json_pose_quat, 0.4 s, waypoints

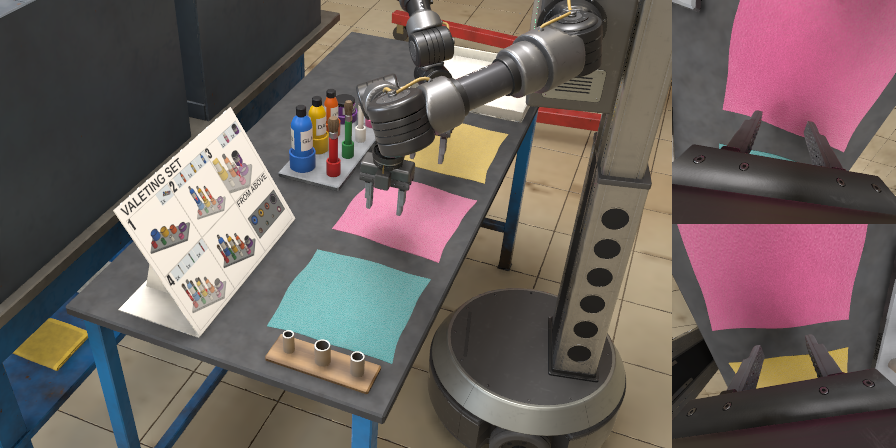R 337 62 86, 0 -1 -100, 99 -13 0, 59. L 407 271 74, 3 -5 -100, -99 13 -4, 59. Base. Camera 217 1698 1110, 16 -78 -60, -98 -21 0
{"right": {"position": [0.337, 0.062, 0.086], "rotation": [0.002, 0.751, 0.660, -0.003], "gripper": 0.059}, "left": {"position": [0.407, 0.271, 0.074], "rotation": [0.005, 0.659, -0.752, 0.029], "gripper": 0.059}, "base": [0.000, 0.000, 0.000]}

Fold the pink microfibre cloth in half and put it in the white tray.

{"right": {"position": [0.337, 0.099, 0.039], "rotation": [0.002, 0.794, 0.608, 0.002]}, "left": {"position": [0.392, 0.291, 0.039], "rotation": [-0.002, 0.608, -0.794, 0.003]}}
